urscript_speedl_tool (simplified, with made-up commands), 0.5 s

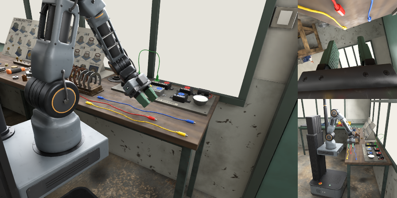R 25 340 703, 67 62 -40, 59 -12 80, 41. Base. Camera 425, 3 43 90, 100 -7 0

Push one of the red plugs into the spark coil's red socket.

speedl(in_tool([0.015, 0.002, 0.026, -0.09, -0.25, -0.34]), a=5)
rq_move(144)
set_base([0.000, 0.000, 0.000])
